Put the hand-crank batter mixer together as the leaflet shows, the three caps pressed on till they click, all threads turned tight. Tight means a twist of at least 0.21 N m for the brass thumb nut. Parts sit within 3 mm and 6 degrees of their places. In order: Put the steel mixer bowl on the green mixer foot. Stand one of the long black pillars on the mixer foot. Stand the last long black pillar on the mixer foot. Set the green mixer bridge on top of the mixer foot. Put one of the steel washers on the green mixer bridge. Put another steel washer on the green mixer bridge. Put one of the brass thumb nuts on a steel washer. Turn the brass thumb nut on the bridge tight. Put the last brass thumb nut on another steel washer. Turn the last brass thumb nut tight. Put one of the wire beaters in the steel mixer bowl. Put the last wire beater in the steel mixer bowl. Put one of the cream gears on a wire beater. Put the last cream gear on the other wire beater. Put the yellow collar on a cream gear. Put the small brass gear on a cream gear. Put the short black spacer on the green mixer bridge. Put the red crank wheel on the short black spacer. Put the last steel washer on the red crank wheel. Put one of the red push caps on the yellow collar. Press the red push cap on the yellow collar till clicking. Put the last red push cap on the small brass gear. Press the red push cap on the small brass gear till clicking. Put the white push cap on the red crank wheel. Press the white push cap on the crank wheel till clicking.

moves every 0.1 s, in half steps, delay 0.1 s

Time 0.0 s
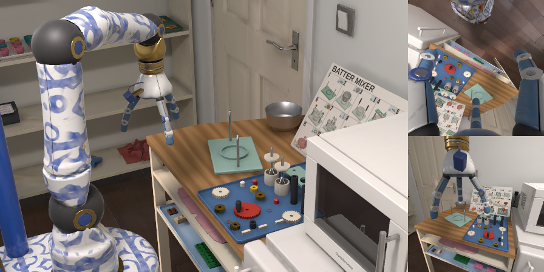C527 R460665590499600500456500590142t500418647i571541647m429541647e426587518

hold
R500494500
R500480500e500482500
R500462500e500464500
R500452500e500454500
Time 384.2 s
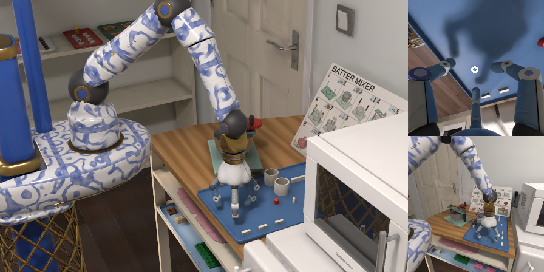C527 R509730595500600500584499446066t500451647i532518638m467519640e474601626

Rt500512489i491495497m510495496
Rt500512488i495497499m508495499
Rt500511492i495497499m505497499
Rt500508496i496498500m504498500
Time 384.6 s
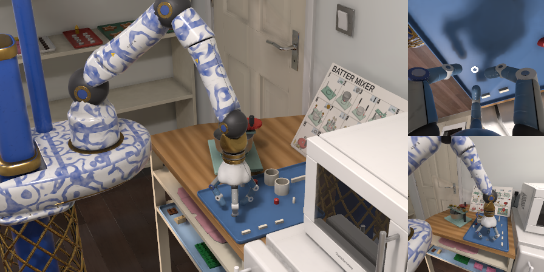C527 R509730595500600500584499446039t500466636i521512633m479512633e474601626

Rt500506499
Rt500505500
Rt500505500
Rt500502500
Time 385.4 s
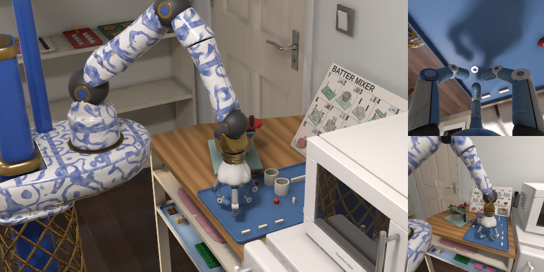C527 R509730595500600500584499446023t500479632i516510632m484509632e474601626

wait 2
R498508502
R496514504
R496520502
R498522502
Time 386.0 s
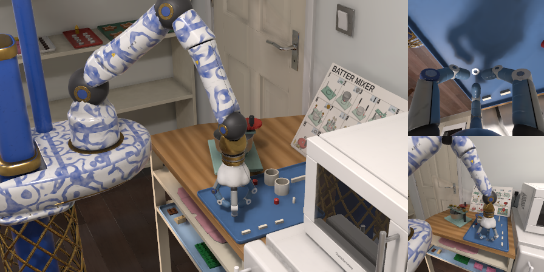C527 R509732595500600500584499446024t500480632i517510632m483510633e474602625

R500522502
R500518500
R500514498
R500508500
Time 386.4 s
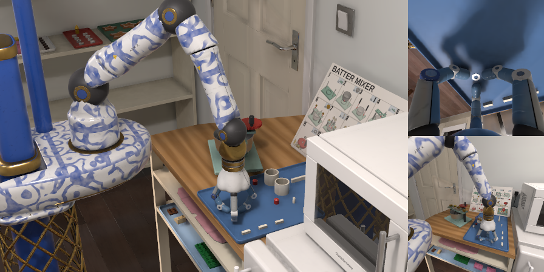C527 R509736595500600500584500446024t500480632i517510632m483510633e476604624

R500504500
Rt500500501
Ri501500501
hold
Rt500502501i499499501m502499501
Rt500504501i497498501m504498501
hold
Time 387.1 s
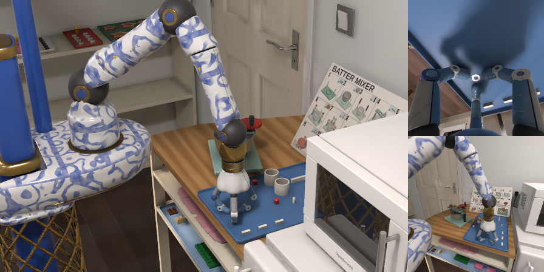C527 R509737595500600500584499446022t500481632i516510632m483510632e477605624

Rt500504500i496498500m504497500
Rt500504500i496498500m504497500
Ri496498500m504497500
Rt500503501i496498501m504498501
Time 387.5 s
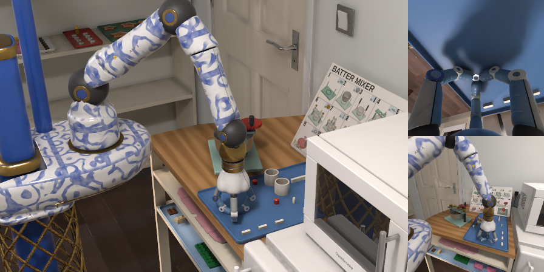C527 R509737595500600499584499446011t500487632i512507632m489506632e477605624

Rt500499500i500499500m501500500
Rt500501499i497498498m503499498
Rt500502497i496498496m504498496
Rt500502498i496498497
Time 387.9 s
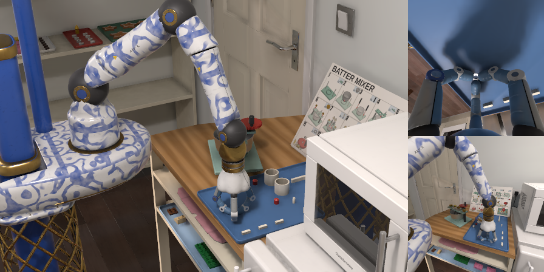C527 R509737595501600499584499446010t500487632i511507632m489506632e477605624

hold
Ri496498498m504498498
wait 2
R498496502
R500486504502498502500
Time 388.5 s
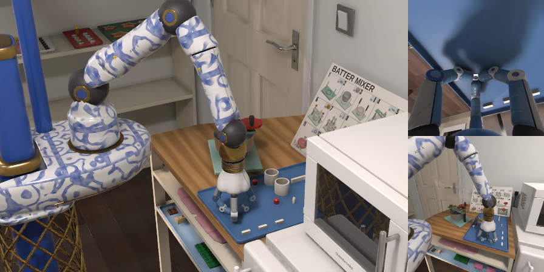C527 R509737595501600499584499446010t500487631i511507632m489506632e477605624

R503472514502494500500
R507462529500490500500
R511452551500484500500
R516448568500476500500
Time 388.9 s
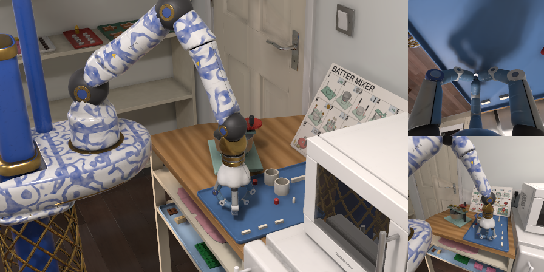C527 R509732598500600500586500449010t500487631i511507632m489506632e474602626

R516444580500470500500
R518442584500464502500
R520440584500462502500
R518444580500462502500
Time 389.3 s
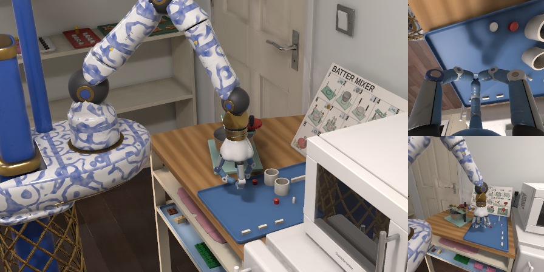C527 R513720614501600500595499468010t500487631i511507632m489506632e468594637

R517448576500462500500
R517450576502460500500
R515450574502462502500
R515448572500462502500
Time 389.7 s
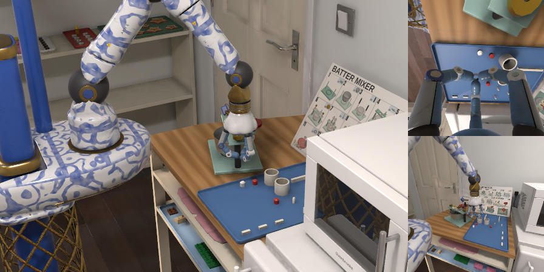C527 R516709630501600500600499496010t500487631i511507632m489506632e461588644

R517448574500462500500
R517448576500462500500
R517448578500462500500
R518448582502462500500
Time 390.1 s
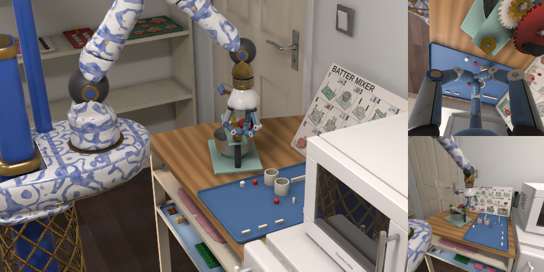C527 R519698646500600500597500524010t500487631i511507632m489506632e455585648

R521448590502462500500
R521456594500464502500
R518490586500470502500
R515524570500476500500e523522534
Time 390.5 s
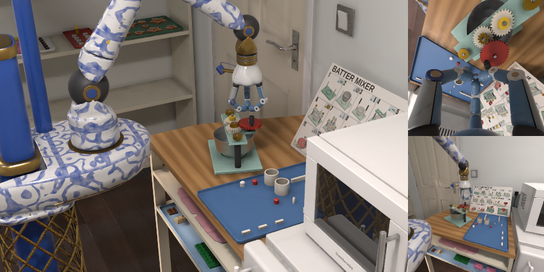C527 R523688664500600500587500549010t500487631i511507632m489506632e453584653

R510546539
R503550514502494500500
R500540500
R500526498
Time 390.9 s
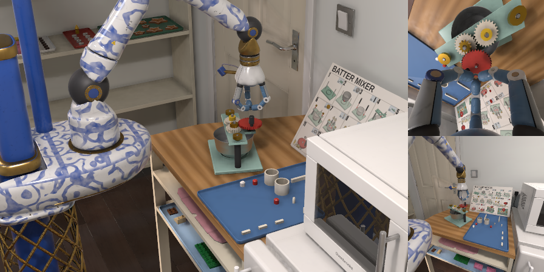C527 R525695674500600500581500559010t500487631i511507632m489506632e458589658

R498512500
hold
hold
hold
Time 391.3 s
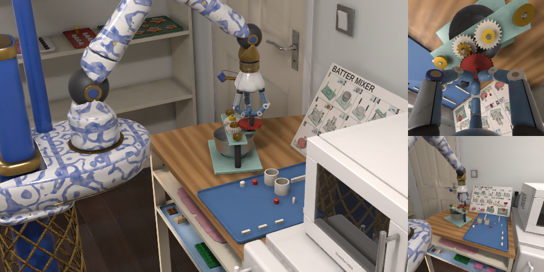C527 R525699674500600500581500559010t500487631i511507632m489506632e460590658

hold
R500508500t500502500m505498497
R500514502
R500514502
R500508502i496498497
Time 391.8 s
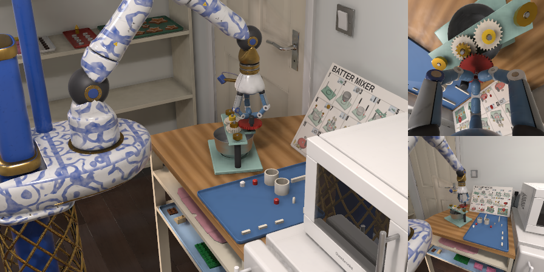C527 R525700674500600500581500559010t500486632i511506632m489506632e460590658

R500506500m504498497
R500506500
R500506500
R500506500
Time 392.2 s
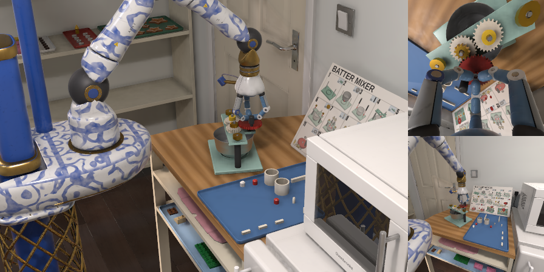C527 R525702674500600500581500559010t500486633i511506632m489506632e461591659

R498510500
R498512500
R498510500
R498510500t500502498
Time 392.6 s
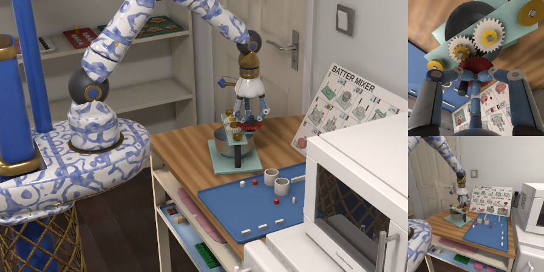C527 R525704674500600500581500559010t500487633i511506632m489506631e462591659

hold
Rm504498498
hold
hold
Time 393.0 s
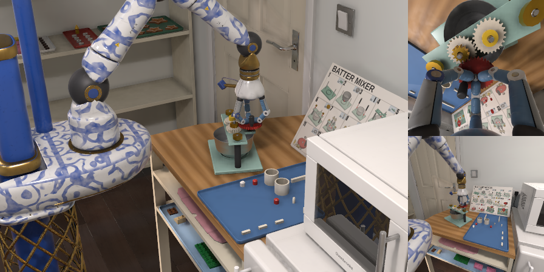C527 R525705674500600500581500559010t500487632i511507632m489506632e462592659

Rt500501499i498499499m502499499
Rt500500501i500499500m501500500
Rt500499500i501500500m499500500
Rt500498500i502501500m498501500
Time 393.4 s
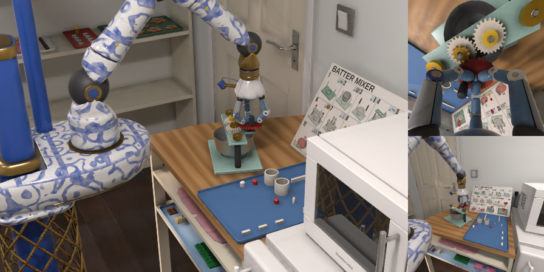C527 R525705674500600500581500559010t500487632i511506632m489506632e462592659

R500500500t500497500i503502500
Rt500497500m497501500
Rm497502500
Rt500498500i502501500
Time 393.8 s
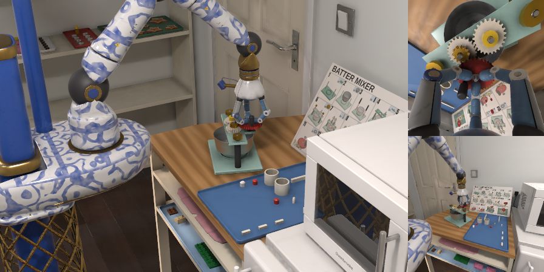C527 R524705674500600500581500559016t500483632i514508632m486507632e462592659

Rt500499500
Ri501501500
Ri501500501
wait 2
R500486500
R500472500
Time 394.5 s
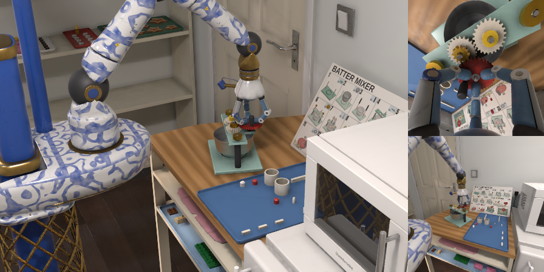C527 R524705674500600500581500559020t500482632i516509633m485508632e462592659

R500454500
R500444498
R500448498
R500460500
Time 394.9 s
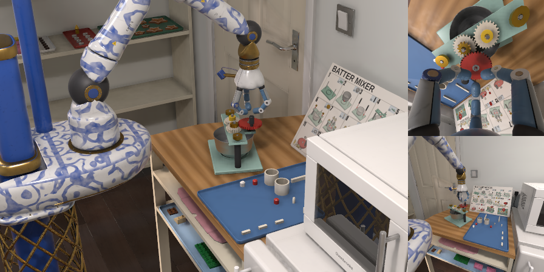C527 R525695674500600500581500559020t500482632i516509633m485509632e459589658

R500480500
R500492500
hold
hold
Rt500500501m500501501
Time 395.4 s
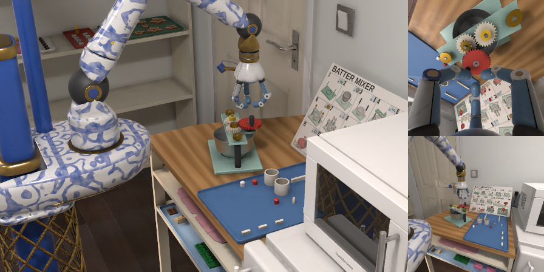C527 R524691674500600500581500559020t500482632i516509633m485509632e456587657

Rt500492506i506504506m493504506
Rt500477514i523514515m476514516
Rt500456516i539523516m460523516
R500500500t500450508i546527507m454527507
Rt500464501i532518500m469518500
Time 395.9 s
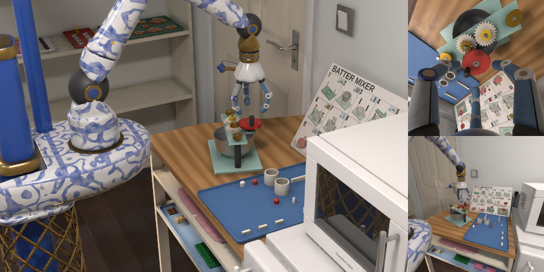C527 R524691674500600500581500559086t500449649i544525649m455526650e456587657

Rt500478497i519511497m481511497
Rt500490498
Ri504502499m496502499
Rt500498499
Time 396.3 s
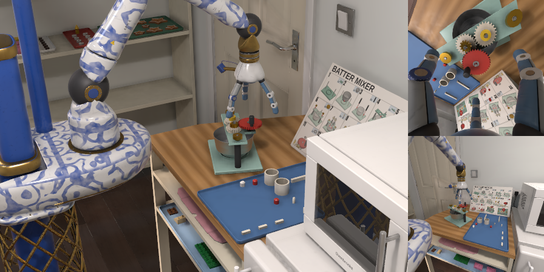C527 R524691674500600500581500559142t500419647i571541647m429541647e457587657

R500498500
R500486500
R500470498
R504458484500496500500
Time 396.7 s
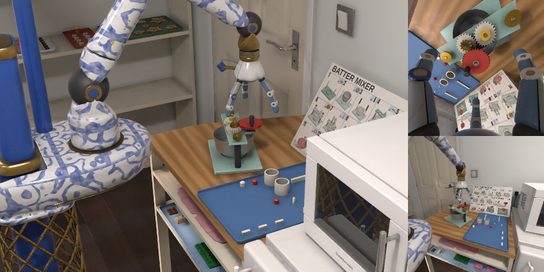C527 R525689674500600500581500559142t500418646i571541647m429541647e456587657

R507456467500492500500t500504500i497499500m503499500
R512476439500484500500t500509500i493496500m507496500
R518504415498478500500t500513500i490495500m510494500
R521524402498472502500t500511500i491495499m509495499
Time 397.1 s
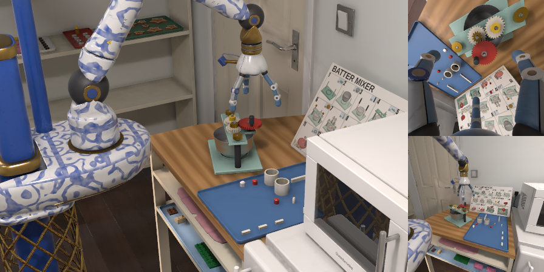C527 R526683665500600500575499566136t500424647i566538647m434538647e454585653

R522534400500468502500t500508500i491495499m509495499
R522536400500466500500t500505500i491495500m509495500
R521538402500464500500t500504500i490494500m510494500
R519538403498464500500t500505500i489494500m510494500
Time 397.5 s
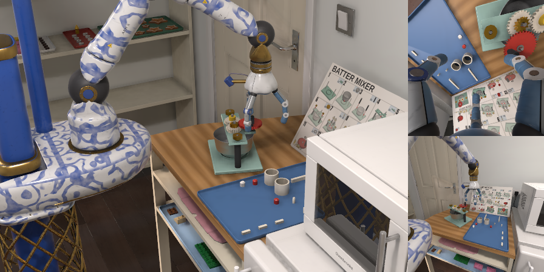C527 R531690644500600500558500581111t500435647i554532647m446532647e460587645

R519540403498464500500t500507500i490494500m510494500
R519542405500464500500t500508500i490494500m510494500
R521548410500466500500t500508500i490494500m510494500
R518558413498468498500t500508500i490494500m510494500
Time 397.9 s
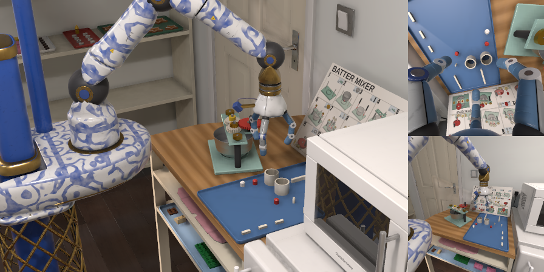C527 R536698624499600501535500594087t500443647i542524647m458524647e467593636

R515566423498470498500t500509500i490494500m510494500
R512574441500476500500t500509500i490494500m511494500
R508578463500482500500t500511500i489494500m511494500
R504570482t500512500i489494500m511494500
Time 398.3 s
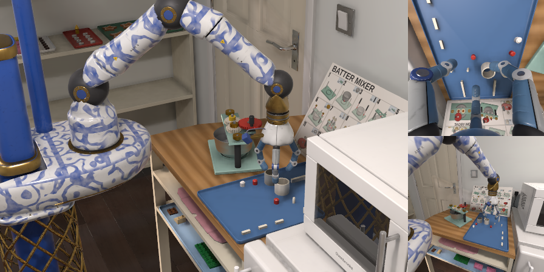C527 R539713610499600501516499599061t500454647i530518647m470517647e474602626

R501554494498496498500t500512500i489494500m511494500
R500538500t500513500i495497500m505497500
R500524502t500513500i495497500m505497500
R500510502i499499500m501499500
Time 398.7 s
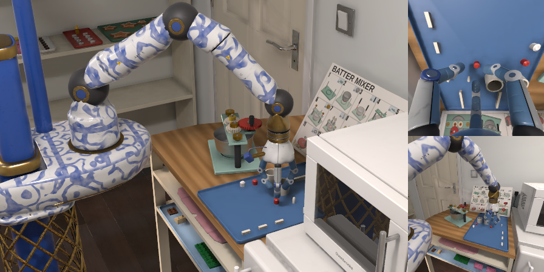C527 R539723608500600500513500599035t500470647i520512647m480512647e479608623

Rt500503499i493496498m507496498
Rt500502500i499499500m501499500
Rt500502499i498499499m502499499
Rt500506498i496498498m504498498
